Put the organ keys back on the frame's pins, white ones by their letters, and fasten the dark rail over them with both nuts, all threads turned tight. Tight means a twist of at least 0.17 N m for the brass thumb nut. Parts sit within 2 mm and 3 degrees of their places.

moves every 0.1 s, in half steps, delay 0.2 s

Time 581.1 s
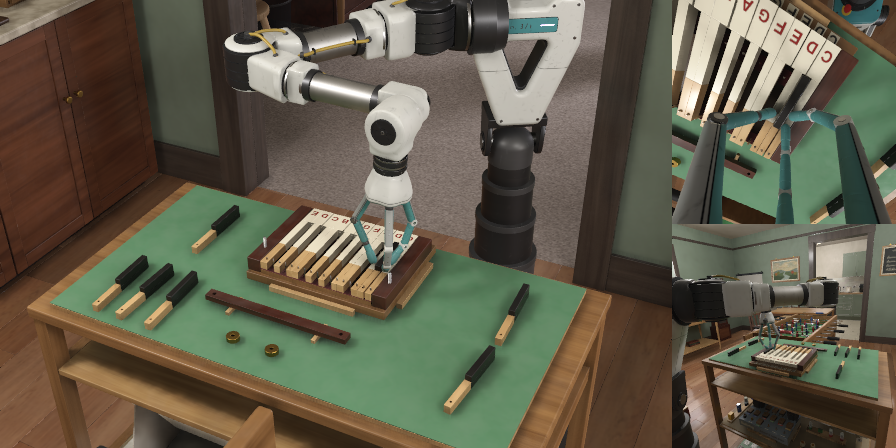C534 R516756598495600503588506452022t500478699i512509698m488509698e456681662

R503488503i508502502m492502502
R503478503i506502502m494502502
R502472501i503502502m497502502
R502470501i496499500m504499500
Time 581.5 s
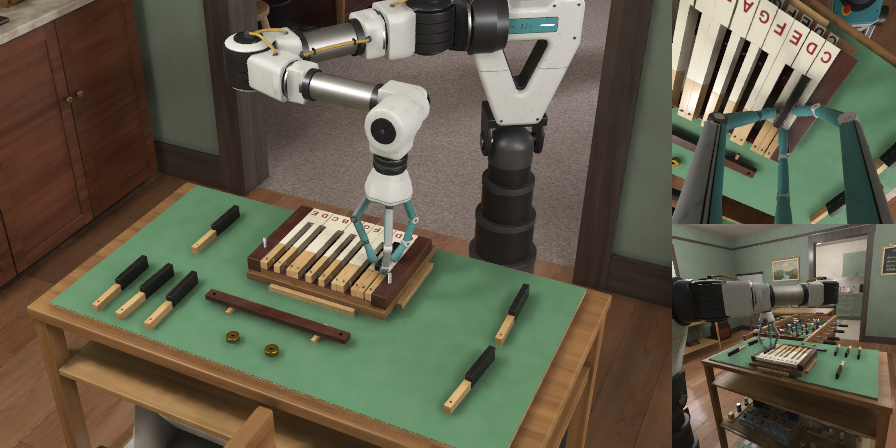C534 R516756598495600503588506452035t500479699i522511700m477511700e456681662

Ri494498499m506498499
R502484501
Rm503499499
hold
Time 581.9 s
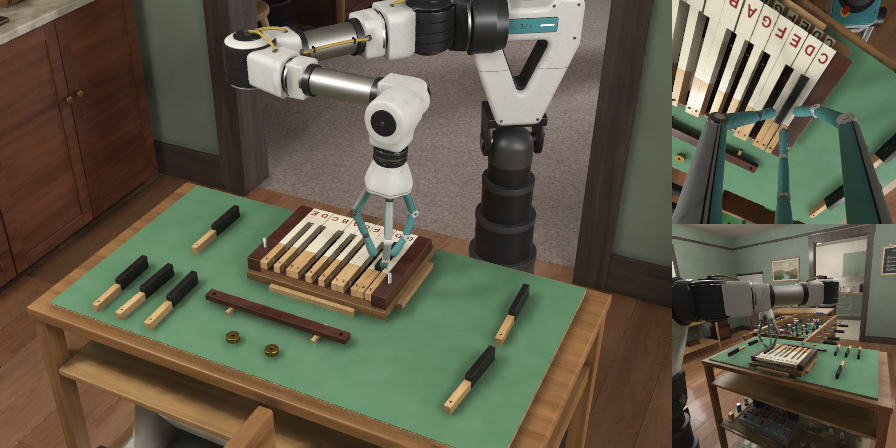C534 R516752598495600502588506452030t500479699i519511700m480511700e456680662

Rm501500500
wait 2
R514486498t500497500i502502500m497502500
R529476491
R558474478
